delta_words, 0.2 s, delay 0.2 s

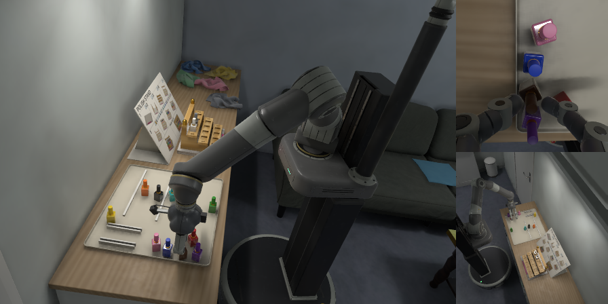R -34 830 668, 0 100 5, 10 -5 99, 24, tips 0 -24 176, 30 125 157, 0 22 178, -30 125 157. Base. Camera 1687, 8 57 82, 99 -13 0

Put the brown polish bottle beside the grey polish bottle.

R down 1 tipaway 0 close 9t500505500i500499501m500495500r500500500 B500500500
